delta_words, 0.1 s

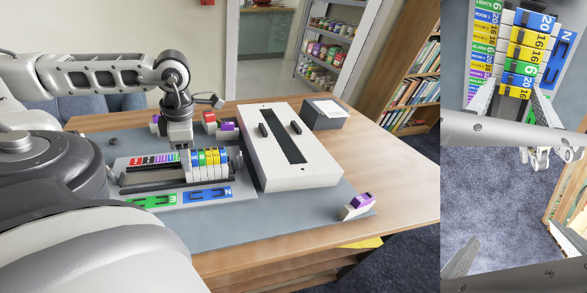R 430 110 -183, 0 100 0, -66 0 75, 110. L -84 328 352, 0 100 1, 16 1 -99, 55. Base. Head 49 40. Camera 411, 0 64 77, 100 0 0

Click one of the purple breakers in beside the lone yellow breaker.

R right 0 L up 4 tipaway 0 B500500500 E500500
